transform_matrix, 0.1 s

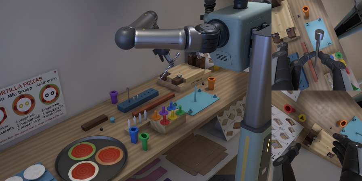R 473 -353 321, 0 -1 -100, -64 77 0, 90, tips 0 -54 145, 23 53 146, 0 53 146, -23 53 147. L 382 127 291, -18 -40 -90, -90 44 -1, 2, tips 0 11 145, 23 -85 143, 0 -9 147, -23 -86 142. Base. Camera -667 1262 949, 68 -56 -47, -66 -74 -8
right matrix: -0.766 -0.643 0.001 0.473 -0.643 0.766 -0.005 -0.353 0.002 -0.005 -1.000 0.321; gripper: 0.090; thumb: 0.000 -0.054 0.145; index: 0.023 0.053 0.146; middle: 0.000 0.053 0.146; ring: -0.023 0.053 0.147
left matrix: -0.396 -0.899 -0.184 0.382 -0.804 0.437 -0.403 0.127 0.443 -0.011 -0.896 0.291; gripper: 0.002; thumb: 0.000 0.011 0.145; index: 0.023 -0.085 0.143; middle: 0.000 -0.009 0.147; ring: -0.023 -0.086 0.142
base: 0.000 0.000 0.000

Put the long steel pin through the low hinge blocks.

right matrix: -0.766 -0.643 0.001 0.473 -0.643 0.766 -0.004 -0.353 0.002 -0.004 -1.000 0.321; middle: 0.000 0.054 0.146; ring: -0.023 0.052 0.147
left matrix: -0.545 -0.826 -0.142 0.349 -0.774 0.561 -0.295 0.086 0.323 -0.051 -0.945 0.277; gripper: 0.000; thumb: 0.000 0.002 0.141; middle: 0.000 0.005 0.140; ring: -0.023 -0.089 0.140
